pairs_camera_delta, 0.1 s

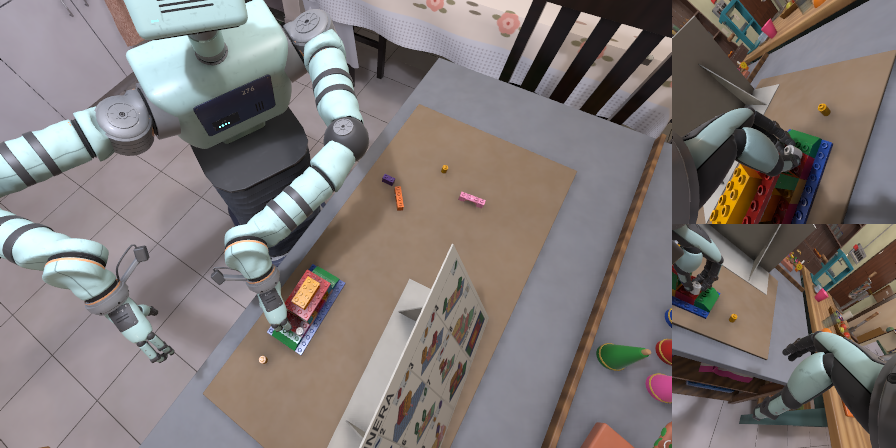R -341 210 666, 6 44 90, 51 76 -40, 76, tips 12 -5 104, 17 84 105, 4 84 105. L -122 207 745, 5 47 88, -48 -76 43, 8, tips 13 -27 104, 18 -49 106, 3 -46 105. Base. Camera 819, -6 -44 -90

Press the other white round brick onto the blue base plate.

R: position x=+0 y=+0 z=+0 grip=+1 thumb thumb_x=+0 thumb_y=+0 thumb_z=+0 index index_x=+0 index_y=+0 index_z=+0 middle middle_x=+0 middle_y=+0 middle_z=+0 | L: position x=+1 y=+0 z=+0 rotation rx=+0.0 ry=+0.0 rz=+0.1 grip=-8 thumb thumb_x=+1 thumb_y=-8 thumb_z=-2 index index_x=-1 index_y=+6 index_z=-2 middle middle_x=+0 middle_y=+2 middle_z=-1 | base forward=+0 left=+0 turn_left=+0.0
